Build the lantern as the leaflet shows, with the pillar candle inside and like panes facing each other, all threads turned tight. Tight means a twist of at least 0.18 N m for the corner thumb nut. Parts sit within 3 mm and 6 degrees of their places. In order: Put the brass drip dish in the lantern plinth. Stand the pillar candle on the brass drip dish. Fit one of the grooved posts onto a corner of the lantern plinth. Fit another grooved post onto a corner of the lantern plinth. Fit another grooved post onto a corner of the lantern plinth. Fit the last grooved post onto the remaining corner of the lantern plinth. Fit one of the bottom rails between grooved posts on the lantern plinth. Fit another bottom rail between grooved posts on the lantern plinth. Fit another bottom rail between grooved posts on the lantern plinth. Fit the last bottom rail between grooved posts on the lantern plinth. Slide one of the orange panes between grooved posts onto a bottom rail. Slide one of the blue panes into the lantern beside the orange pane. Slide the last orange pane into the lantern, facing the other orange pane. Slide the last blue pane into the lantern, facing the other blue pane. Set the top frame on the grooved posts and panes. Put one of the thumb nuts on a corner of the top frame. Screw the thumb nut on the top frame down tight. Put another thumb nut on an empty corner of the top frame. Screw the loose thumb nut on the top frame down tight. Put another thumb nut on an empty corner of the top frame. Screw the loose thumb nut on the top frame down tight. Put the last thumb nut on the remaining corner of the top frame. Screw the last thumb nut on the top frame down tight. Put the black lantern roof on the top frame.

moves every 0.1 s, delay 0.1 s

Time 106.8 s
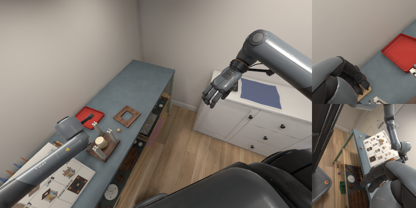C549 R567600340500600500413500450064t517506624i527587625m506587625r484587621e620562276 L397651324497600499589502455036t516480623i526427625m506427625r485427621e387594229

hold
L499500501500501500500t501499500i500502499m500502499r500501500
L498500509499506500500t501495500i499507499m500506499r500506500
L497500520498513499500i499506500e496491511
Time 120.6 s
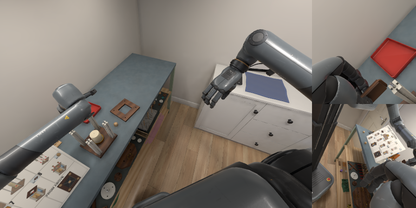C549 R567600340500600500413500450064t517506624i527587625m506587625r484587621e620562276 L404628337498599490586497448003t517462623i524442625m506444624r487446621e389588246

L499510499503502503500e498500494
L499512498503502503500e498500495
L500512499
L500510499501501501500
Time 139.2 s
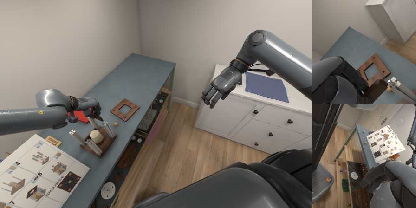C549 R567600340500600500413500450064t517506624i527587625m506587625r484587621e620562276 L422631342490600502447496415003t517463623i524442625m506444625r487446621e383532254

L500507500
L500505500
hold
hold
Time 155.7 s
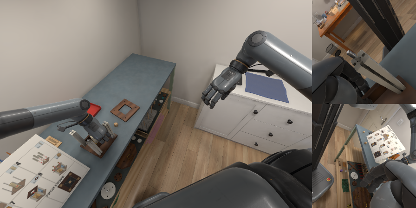C549 R567601340500600500413500450064t517506624i527587625m506587625r484587621e620562276 L427659323494599514415488551004t517464623i524443624m506444624r487446621e390556266

L501508499504500507500
L501509499503500507500e503494504
L501510499503500507500e505496506
L501513500503500506500e506499507
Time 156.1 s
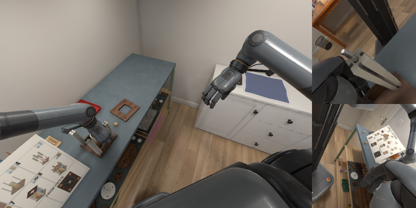C549 R567600340500600500413500450064t517506624i527587625m506587625r484587621e620562276 L428663323482597519417475550005t517465623i524443624m506444624r487447621e391554269

L501515500503500504500i499509497
L500515500
L500512500501500501500
L500508500
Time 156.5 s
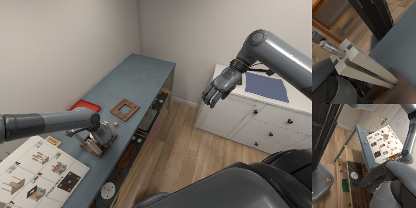C549 R566600340500600500413500450064t517506624i527587625m506587625r484587621e620561276 L428668323479595521418471549005t517465624i524443624m506445624r487448620e393555270

hold
hold
L500500500
hold
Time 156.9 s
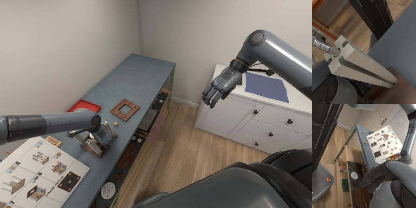C549 R566600340500600500413500450064t517506624i527587625m506587625r484587621e620561276 L428669323478595522418470549005t517465624i524443624m506445624r487448621e393556271

hold
Lt500485495m500502499r500501500
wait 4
Lt500490497i500506498m500501500
Lt500497499i500502499r500501500
Lt500501500i500499500m500499500r500499500
Lt500501500i500499500m500498500r500498500
Lt500502500i500498500m500497500r500497500
Lt500502500i500497500m500497500r500497500
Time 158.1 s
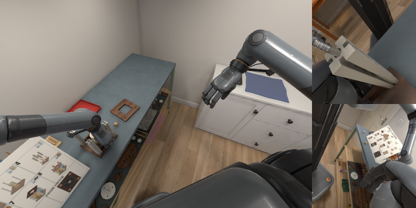C549 R567600340500600500413500450064t517506624i527587625m506587625r484587621e620562276 L428669323478595522418470549009t517467624i525442625m506443624r487446621e393556270

Lt500504500i500495500m500496500r500496500
Lt500503500m500496500r500496500
Lt500501499r499492500
Lm500497501
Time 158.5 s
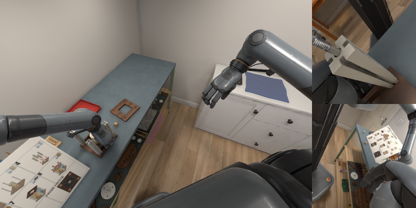C549 R567600340500600500413500450064t517506624i527587625m506587625r484587621e620562276 L428669323478595522418470549017t517471624i525437625m506438624r486441621e393556270

Lt500499500
hold
L500497500
L500488500
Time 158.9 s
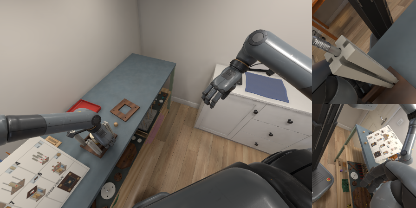C549 R567600340500600500413500450064t517506624i527587625m506587625r484587621e620561276 L428669323478595522418470549017t517470624i525437625m506437625r486436621e393555270

L499477500
L499467500
L499460500e493474492
L500457500e495472493
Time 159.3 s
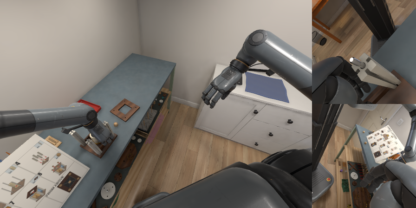C549 R567600340500600500413500450064t517506624i527587625m506587625r484587621e620562276 L428655323478595522418470549017t517470624i525437625m506437625r486436621e390547267

L500457500
L500457500
L498458500499499501500
L493463502499496501500e496480488
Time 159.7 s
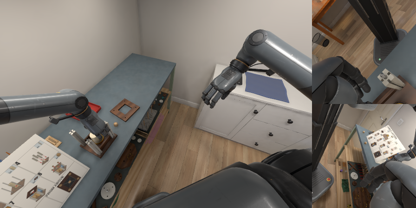C549 R566600340500600500413500450064t517506624i527587625m506587625r484587621e620561276 L428638323478595522418470549017t517470624i525437625m506437625r486436621e388538263

L484469505499491500500e496483488
L466479510500484499500e493491485
L449488514500479499500e491499484
L440495514500478500500e492504488
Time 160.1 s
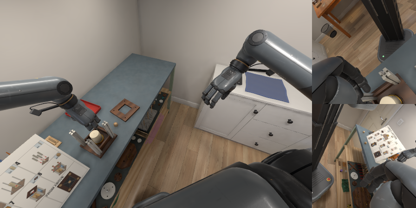C549 R566600340500600500413500450064t517506624i527587625m506587625r484587621e619562276 L413626327474595516409470529017t517470624i525437625m506437625r486436621e384532256

L438499513500479500500e494506491
L439503511500478500500e496508496
L440506508500477500500e497509497
L441511504501475500500e496512498
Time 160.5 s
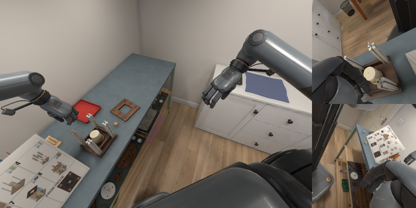C549 R567600340500600500413500450064t517506624i527587625m506587625r484587621e620562276 L390626331471595508404471501017t517470624i525437625m506437625r486436621e383534253

L441518500501474500500e497514498
L444524495501472500500
L447529489501471501500
L451533482501471501500
